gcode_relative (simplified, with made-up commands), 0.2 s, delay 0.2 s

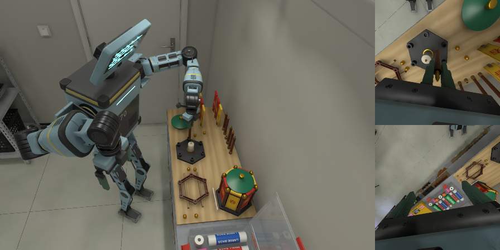R 378 -453 593, 0 0 -100, 0 100 0, 110. L 392 197 205, 0 0 -100, 27 96 0, 16. Base. Camera 733 -779 1273, -24 65 -72, 92 39 4

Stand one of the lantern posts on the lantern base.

T2 G91 G1 X-16.0 Y-12.6 Z-3.7 A0.0 B0.0 C0.0 S0.4
